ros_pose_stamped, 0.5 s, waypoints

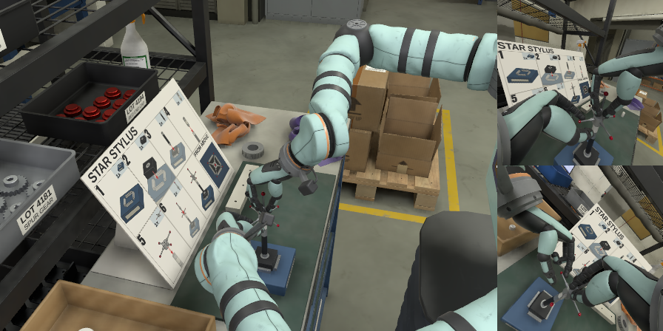R 456 -9 1050, 0 0 -100, 99 -10 0, 0, tips 9 33 104, 20 41 104, 6 50 106. L 468 23 1031, -40 -72 -57, -87 49 0, 8, tips 12 -25 105, 13 -54 105, 5 -37 62. Base. Camera 284 649 1649, 24 -77 -59, -96 -28 -2
right_pose: {position: {x: 0.4557, y: -0.0095, z: 1.0501}, orientation: {x: -0.742, y: -0.671, z: 0.000, w: 0.001}}
right_gripper: {position: 0.0001}
right_thumb: {thumb_x: 0.0089, thumb_y: 0.0330, thumb_z: 0.1040}
right_index: {index_x: 0.0200, index_y: 0.0413, index_z: 0.1042}
right_middle: {middle_x: 0.0060, middle_y: 0.0501, middle_z: 0.1062}
left_pose: {position: {x: 0.4684, y: 0.0228, z: 1.0314}, orientation: {x: 0.446, y: -0.765, z: 0.235, w: 0.400}}
left_gripper: {position: 0.0078}
left_thumb: {thumb_x: 0.0124, thumb_y: -0.0252, thumb_z: 0.1047}
left_index: {index_x: 0.0126, index_y: -0.0542, index_z: 0.1052}
left_middle: {middle_x: 0.0054, middle_y: -0.0371, middle_z: 0.0623}
base: {forward: 0.0000, left: 0.0000, turn_left: 0.000}

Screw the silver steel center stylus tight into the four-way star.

right_pose: {position: {x: 0.4555, y: -0.0094, z: 1.0505}, orientation: {x: -0.742, y: -0.670, z: 0.001, w: 0.001}}
right_gripper: {position: 0.0011}
right_thumb: {thumb_x: 0.0092, thumb_y: 0.0314, thumb_z: 0.1041}
right_index: {index_x: 0.0201, index_y: 0.0424, index_z: 0.1043}
right_middle: {middle_x: 0.0057, middle_y: 0.0511, middle_z: 0.1063}
left_pose: {position: {x: 0.4691, y: 0.0249, z: 1.0372}, orientation: {x: 0.447, y: -0.765, z: 0.235, w: 0.400}}
left_gripper: {position: 0.0081}
left_thumb: {thumb_x: 0.0124, thumb_y: -0.0242, thumb_z: 0.1046}
left_index: {index_x: 0.0125, index_y: -0.0534, index_z: 0.1054}
left_middle: {middle_x: 0.0054, middle_y: -0.0370, middle_z: 0.0618}
base: {forward: 0.0001, left: 0.0002, turn_left: 0.000}
